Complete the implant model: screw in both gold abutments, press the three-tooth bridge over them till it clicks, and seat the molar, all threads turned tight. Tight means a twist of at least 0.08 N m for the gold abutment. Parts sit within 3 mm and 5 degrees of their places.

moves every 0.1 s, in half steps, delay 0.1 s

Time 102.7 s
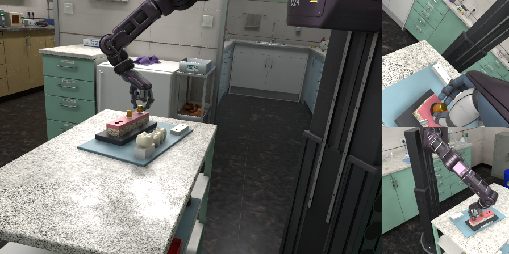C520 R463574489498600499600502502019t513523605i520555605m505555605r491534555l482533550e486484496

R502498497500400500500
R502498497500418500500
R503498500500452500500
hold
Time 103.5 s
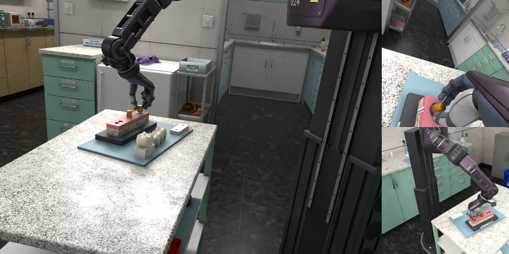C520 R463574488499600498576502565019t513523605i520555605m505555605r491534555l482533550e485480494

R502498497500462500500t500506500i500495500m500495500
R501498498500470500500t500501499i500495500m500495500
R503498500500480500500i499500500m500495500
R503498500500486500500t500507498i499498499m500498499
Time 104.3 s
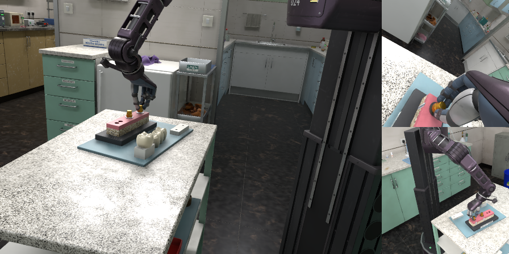C520 R463574488499600498553502585008t513529604i520550605m505550605r491534554l482533549e484478493

R503498500500594500500r500500498l501500498
R504498501500610500500t503516495r500500498l500500498
R504500501500618500500e512526514
R506500499500620500500r500500498l500500498
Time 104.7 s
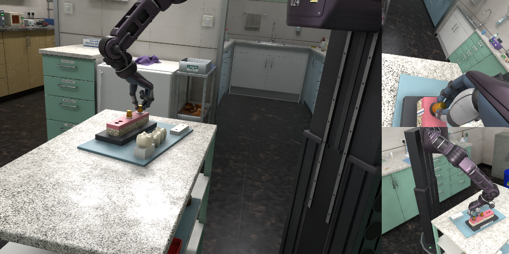C520 R463574488498600499595502530008t511529605i520549605m505550605r492534551l482533546e486484495

R504500498499620502500
R506500499499618502500t504516494r500501498l500501498
R506500499500620500500
R504500498500620500500
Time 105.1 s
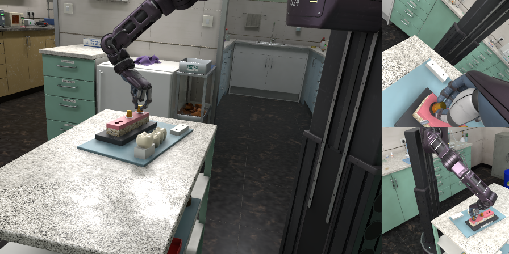C520 R462574488498600500591502458008t511529605i520549605m505549605r492534549l482533544e490486502

R504500498500622500500t505516494r500501498l500501499
R506500499500622500500
R506498499500622500500e556470572
R504498498500618500500
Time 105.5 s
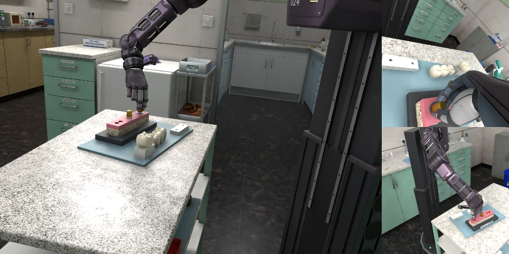C520 R462574488499600502518502402007t512529604i520549605m505550605r492535547l482535543e502481521

R505500496500620500500
R505500496500622500500
R504498495499620502500
R502498494499618502500e510490510
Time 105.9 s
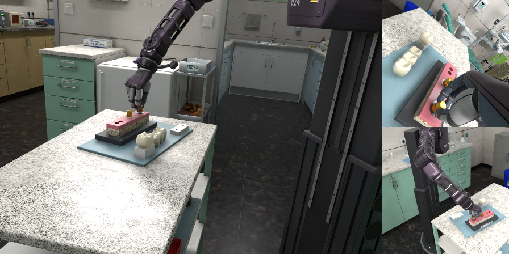C520 R462574489501600502446503416007t512530604i520550605m505550605r492535547l482535543e508477527

R502498494499620502500e514516508
R504500495500620497500
R504500495500622497500
R501500496501622498500
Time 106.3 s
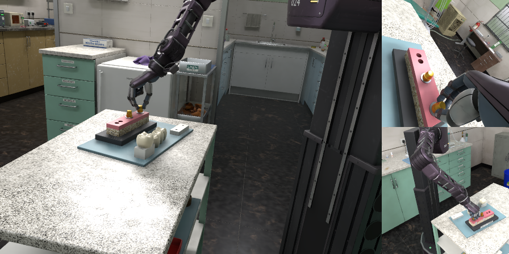C520 R463574489502600500401502484007t512529604i520549605m505549605r492535547l482535543e510478528

R501500496500620500500
R501500496500620500500e454530445
R501500496500618500500
R501500496501618498500e447512433
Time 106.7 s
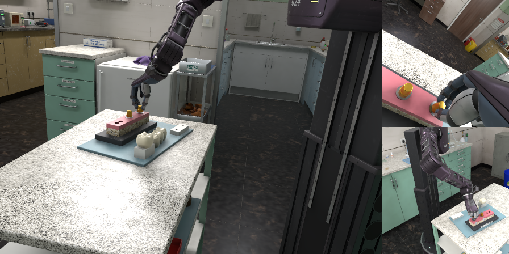C520 R463574489502600498430503571007t513529604i520549605m505548604r492535547l482535543e500486517

R501500496501606498500e446492432
R500498497503588500500e453482440
R500498497502552501500
Rt503516495i498492498r500501500
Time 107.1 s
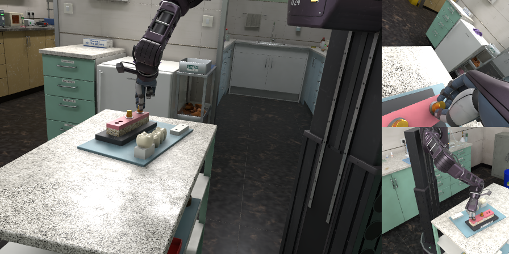C520 R463574488501600498487503599007t513529604i520550605m505548604r492535547l482535543e492484507

hold
hold
hold
Rt502508498i499496499m500497499
R500498500500494500500t500499500i500499500m500499500
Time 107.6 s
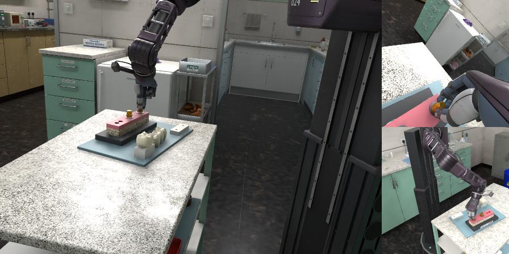C520 R463574488500600498495502600007t512529605i520550605m504549605r492536547l482535543e491484506

R500498500500470500500t500498500i500502500m500502500e503488510
R500500500500438500500t500496500i500504500m500505500
R501500498500410500500t500496500i500505500m500506500
R504500498500396500500m500503500e534494551
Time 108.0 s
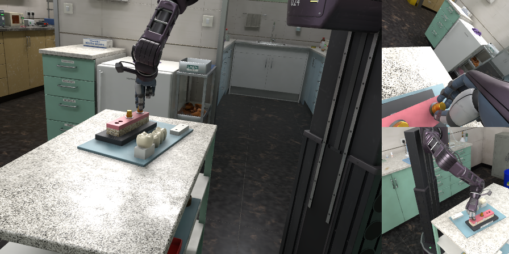C520 R463574489501600498467502594014t512525605i520552606m504552605r492536547l482535543e493482510

R504500498500388500500m500501500r500500501l500500501e553500567
R504500498499388502500m500501500r500500503l500498504e563500572
R501498498499388502500m501501500r500499503l500499503e567494570
R501496498499386502500t501500500r500498505l501498503
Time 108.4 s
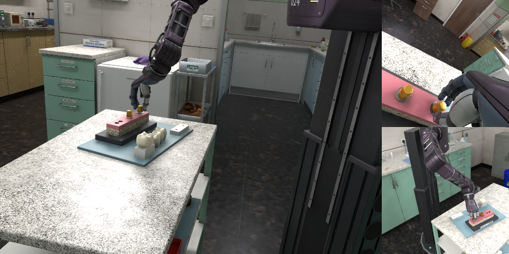C520 R463574488503600499415503552019t512523605i520555606m504554605r492536548l482534544e501482520

R500496497499386502500r500499503l501499504
R501498498500386500500r500500503e525478524
R501500498500386500500r500500502
R498498499499386502500
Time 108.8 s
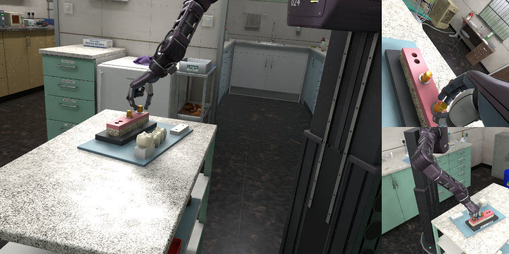C520 R463574488502600501403503475019t513523605i520555606m505555605r492535553l482532549e510478529

R498498499499386502500r500500501
R500496497498386499500r500500501l500500501e476506479
R501498496500388497500
R506502502502388497500r500499501e471536466
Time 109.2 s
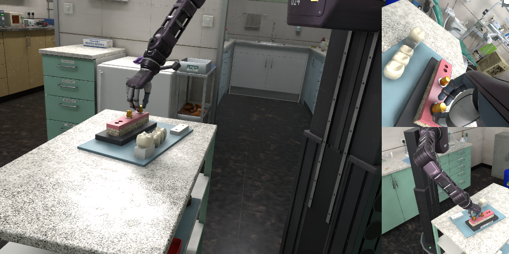C520 R462574488500600502460502408019t513523605i520555606m505555605r492535555l482532550e506478525

R504498498500386500500
R504500498500386500500
R504498495501388498500
R502498494501388498500
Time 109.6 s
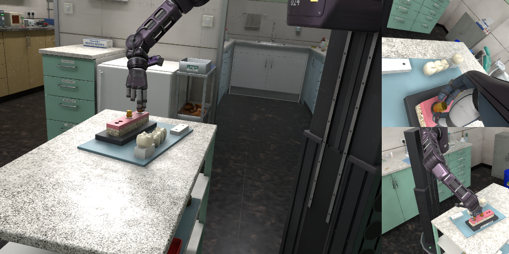C520 R463574489498600502529502404019t513523605i520555606m505555605r492534555l482532550e499483517

R502498497501386498500
R502498497501388498500
R502498497500388500500e465498436
R504498495500386500500
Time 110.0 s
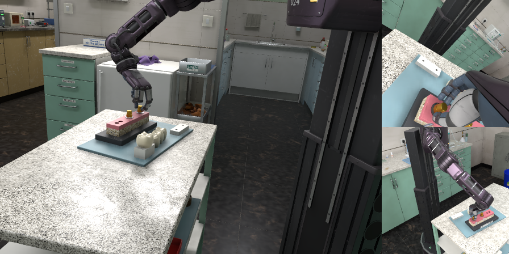C520 R463574489498600501588502453019t513523605i520555606m505555605r492534556l482532550e491487503

R502498497500386500500
R502498497501388498500
R502498497500400500500
R502498497500416500500
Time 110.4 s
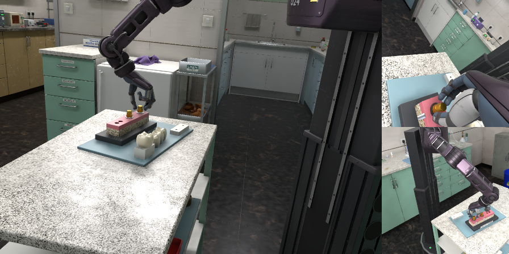C520 R463574489498600499595502531019t513523605i520555606m505555605r492534556l482532550e486484495

R501498498502450501500
R503498500
hold
hold
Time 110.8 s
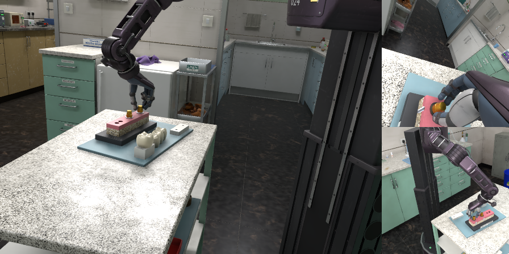C520 R463574488499600499575502566019t513523605i520555606m505555605r492534556l482532550e485481494

hold
R503498500500482500500t500507500i499494500m500496501
R503498500500464500500
R502498497500462500500t500507500i500493500m500495500
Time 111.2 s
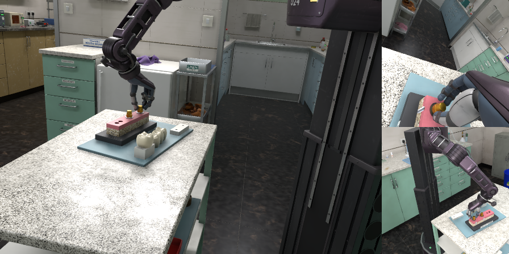C520 R463574488499600498567502574012t513526605i520551606m505552606r492534556l482532550e485480494

R502498497500470500500t500501499i500493499m500494499
R503500500500480500500i500498499m500494499
R503500500500486500500t499508498i499496499m500498499
R501500498500492500500t500515496i499495498m500498498r500500498l500501499
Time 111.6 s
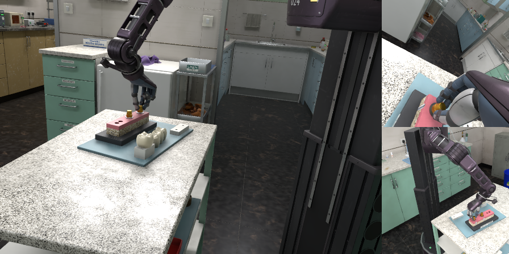C520 R463574489499600498555502584010t513526605i520549606m506548606r492534556l482532550e484478494

R501498498500500500500t501520494i499493497m499496497l501500498
R503498500500530500500t500515496i499493498r500500497l501500498
R503500500500564500500l501500498
R506500499500596500500t502515495i498493498m500493497r500500498l500500498e506526502
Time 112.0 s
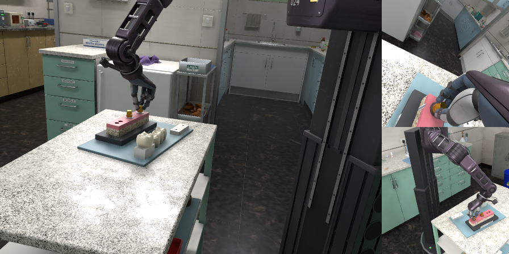C520 R462574488499600498564502577007t512529605i521548606m505550605r492534553l483533548e484479494

R506500499500612500500t503517494m500492497r500500498l500500498
R504500498500620500500t504518494i498492497r500500498l500500498
R504500498500620500500r500500498l500500498
R504500498502618501500t505518493m500492496r500500498
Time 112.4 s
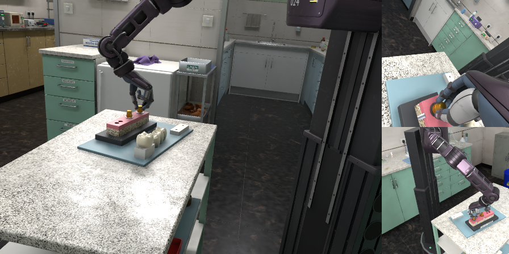C520 R463574488498600499600502510007t511529605i521547606m505550605r492533551l482533546e486484495

R504500498502620501500
R504500498499622502500i497493497r499501498l500501499
R506500499499622502500e538484573
R504500501500620500500
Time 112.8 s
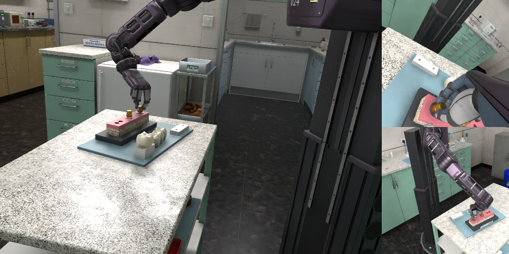C520 R463574488498600501566502425007t512529605i520547605m505549605r492534548l482534544e494485509

R504500498500620500500
R504500498500620500500t505518494i498492497r500501499l500501499
R504500498500620500500
R504500498500622500500
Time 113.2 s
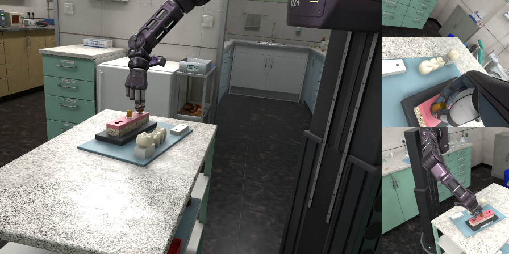C520 R463574488500600502498502400007t512529605i520548606m505550605r491535548l482534544e502481520

R504500498500620500500
R502500497498622499500
R501498496497622500500e507488508
R501500496500620500500e512516507
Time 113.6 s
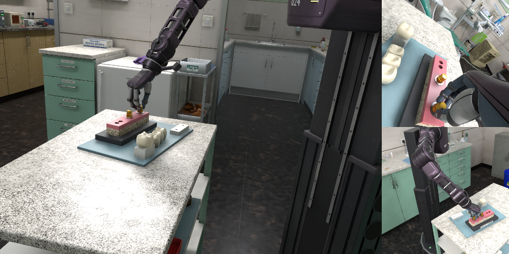C520 R462574488501600500417501444007t512528605i520547605m505549605r492535547l482535543e509476528

R502500497501622498500
R504500498501622498500t506519493r500501500
R501500498501620498500
R501500498500618500500
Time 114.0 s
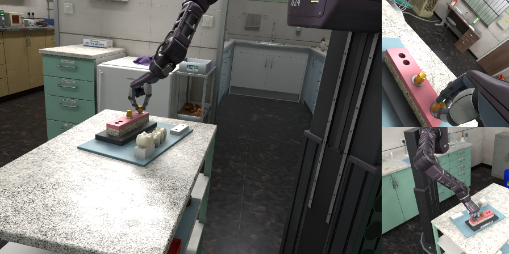C520 R463574489502600500401502516007t513529605i521548606m505550605r492536547l482535543e509480527

R502500497500620500500e452528444
R501500498500622500500
R501502498501618498500t503518493i497490496e446510432
R502500497501606498500e444492431
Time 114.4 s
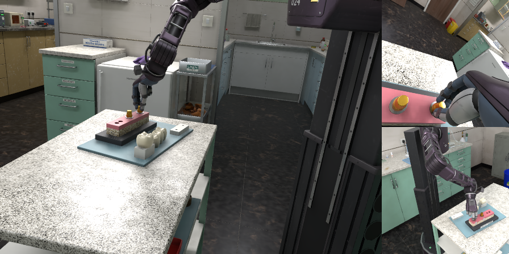C520 R463574489501600498446503584007t515529605i521549606m505549605r492536547l482535543e500486517

R500500497502588501500e453484440
R501500498502554501500
R501498498500522500500t501518493m500493497
R501500498500504500500
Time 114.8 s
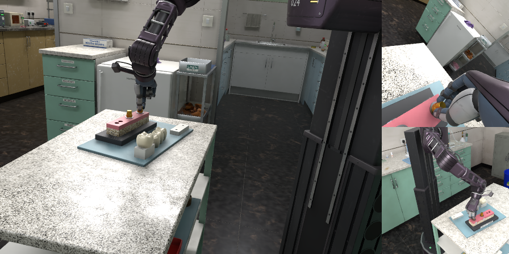C520 R463574488501600498495502600007t514529605i520549606m505549605r492536547l482535543e491484506

Rt501513496i499492497m500495498
Rt501514495
Rt501507498i499496499m500497499
R501498498t500501500i499500500m500499500
R501498498500484500500t500498500i499502500m500502500
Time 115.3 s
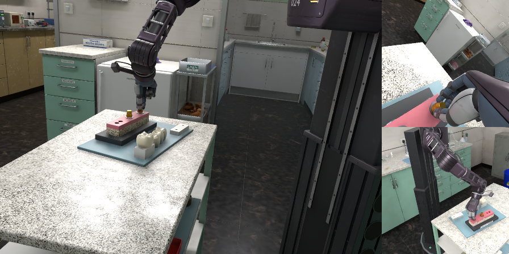C520 R463574488500600498495502600008t514529605i521549606m505549605r492536547l482535543e491484506

R501502498500454500500t500496500i499504500m500505500e506488515
R501502498500424500500t500494500i500506500m500507500r500500501l500500501
R503500500500404500500t499496499i500506499m500505500r500499504l500499503
R504500498500394500500t499498499i500502499m500502500r500499503e541494558
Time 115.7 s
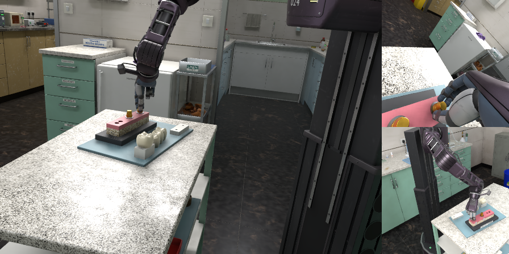C520 R463574488501600498459502591019t514523605i520554606m505555605r492536548l482535544e494482511

R504500498499392502500t499500500r500499505l501498503e559502572
R501498498499390502500t499501500i500499500r500499504l501499503
R500498500499390502500r500499504l501499502e562490564
R500498500500388500500r500500502
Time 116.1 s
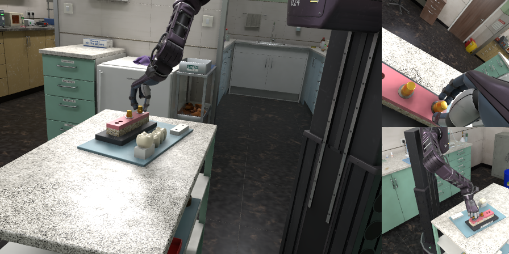C520 R463575488502600499411502546020t513523605i520555605m505556605r492534553l482533547e502482521

R502498501500390500500l500500501
R501498498500390500500r500500501l500500501
R500498500499388502500l500500501
R498498499499388502500l500500501
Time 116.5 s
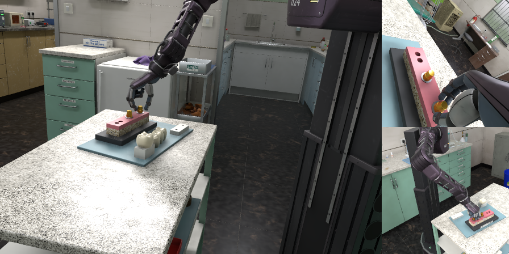C520 R463575488503600502405503470019t513523605i520555605m505556605r492534555l482532549e511478529

R498498499497392500500
R498496496498390499500e468508473
R500498497501390498500
R504500501501392498500e466534462
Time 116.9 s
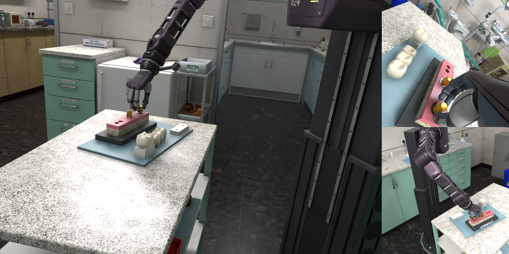C520 R463574488500600502464502407019t513523605i520555605m505556605r492534556l482532550e505478524

R504498498500392500500
R506500499501390498500
R502498497501390498500
R501498496501396498500
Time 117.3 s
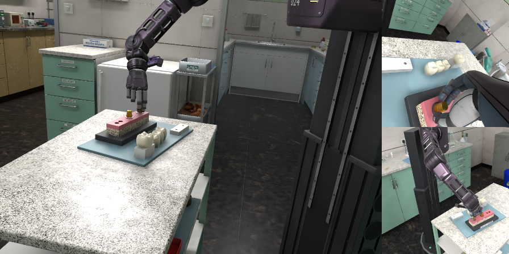C520 R463575489498600502539502408019t513523605i520555605m505556605r492534556l482532550e496484513

R502498494500408500500
R502498497500436500500
R504498498501470498500
R503498500501492498500
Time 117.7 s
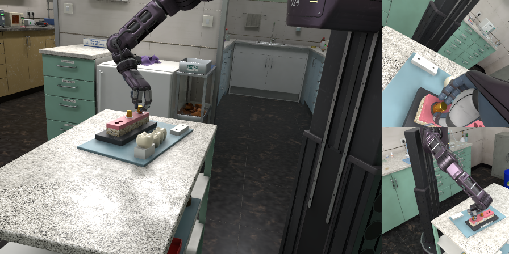C520 R463575488498600501581502441019t513523605i520555605m505556605r492534556l482532550e491486505

hold
hold
hold
hold
R502498497
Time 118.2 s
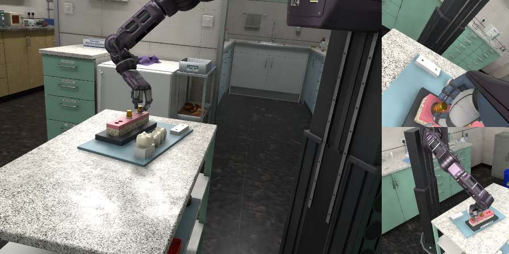C520 R463575488498600501583502444019t513523605i520555605m505556605r492534556l482532550e491486504

hold
hold
R504498498
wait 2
R501500498500480500500t500505500i500496500m500495500
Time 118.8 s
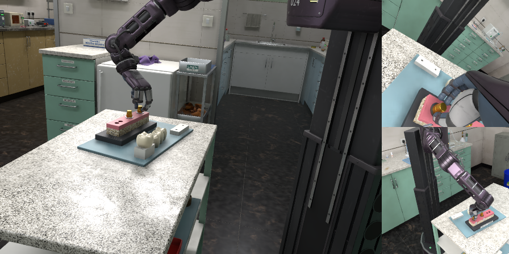C520 R463574488498600501583502444019t513523605i520555605m505556605r492534556l482532550e491486504

R501498498500462500500
R502498497500462500500t500505500i500496500m500495500
R502498497500472500500t500500499i500496500m500495500
R503500500500480500500t500499499i500496500m500495500
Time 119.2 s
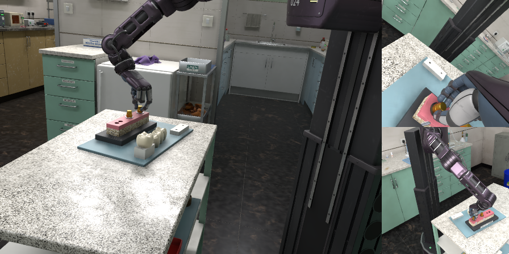C520 R463574488498600500593502463012t513526605i520551605m505550605r492534556l482532550e489487501

R503498500500486500500i500495500m500495500
R503498500502490501500t500506499i500499499m500499499
R501500498502500501500t501515496i499496498m500496497r500500498l500501499
R501500498500530500500t502521493i498493497m500492495l501500498
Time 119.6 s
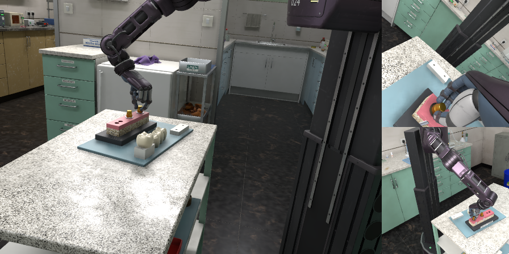C520 R463574488498600501596502472010t513526604i520549605m505548606r492534556l482532550e489487499

R503500500500562500500t501516495i498494498m500493496r500500497l501500498
R503500500500590500500t502517494i498493497m499491495l501500498e525488546
R503500500500608500500t503519493i498492497m499489495r500500498l501500498
R503500500500614500500t503521491i499491496m499488494r500500498l500500498
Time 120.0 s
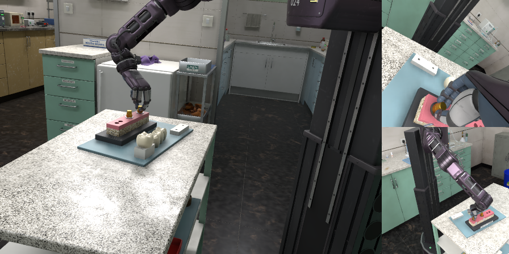C520 R463575488499600501572502431008t512528604i519548605m505549605r492534553l483533547e491486505

R503498500500616500500t503521492r500500498l500500498
R504500498500616500500r500500498l500500498
R504500498500616500500i498492497r500500498
R504500498500616500500
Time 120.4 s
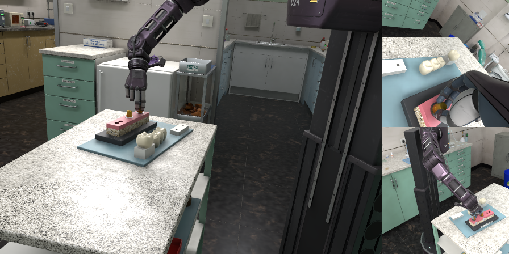C520 R463575488500600502490502401007t511528604i520547604m505549605r492534550l482533545e504480522

R504502498500614500500
R504504498500600500500t505521492r500501498l500501499
R504506498500588500500
R504508498500580500500
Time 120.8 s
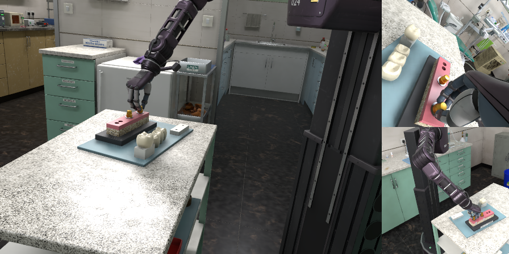C520 R462575488501600501432502427007t511528604i520548604m505549605r492534548l482533544e509477527

R502510497500578500500e509516504
R504512498500576497500r499501499l500501499e510526503
R504512498500576497500
R504512498500578497500
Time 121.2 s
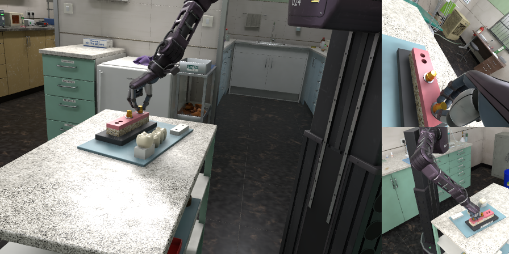C520 R462575488501600500402501480007t512528604i520548604m505549605r491535547l482535543e510480528

R504512498500578497500
R502512497500576497500
R502512497501576498500e468524466
R504512498501576498500e466522462
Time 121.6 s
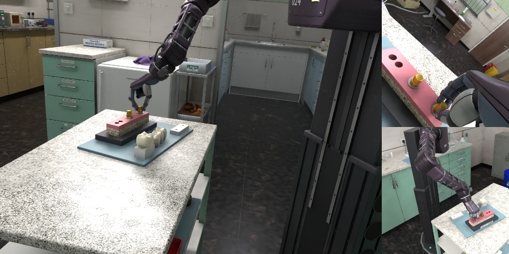C520 R463575488501600499406501534007t510529604i520547604m505549605r491535547l482535543e506484524

R504512498500576497500t508520492r500501500e467522460
R504512498500578497500e467522458
R504510498500574497500e470520460
R504510498501548498500t511520492m500486492e480514473
